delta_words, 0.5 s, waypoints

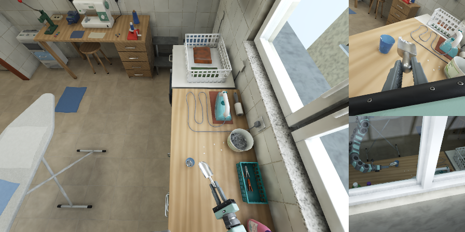R 222 844 2, -25 38 89, 67 -60 44, 21. Base. Camera 974, 0 89 46, 100 0 0

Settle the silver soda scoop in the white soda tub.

R left 21 down 10 near 10 ccw 7 tipleft 1 close 21 B500500500
